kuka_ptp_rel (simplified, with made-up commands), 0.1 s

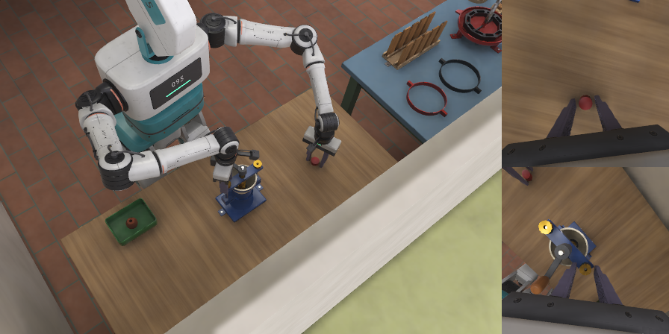R joints 111 22 -104 99 -72 82 41, 432 -61 207, 0 0 -100, 53 -85 0, 42. L joints 86 47 -108 78 -88 69 -43, 525 324 15, 0 0 -100, -96 -27 0, 46. Torso joints 338. Base. Camera 942 -532 1546, -32 37 -87, 70 71 4

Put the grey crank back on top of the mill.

R: PTP_REL {A1 -0.05, A2 -0.01, A3 -0.02, A4 -0.09, A5 0.00, A6 0.02, A7 -0.17}
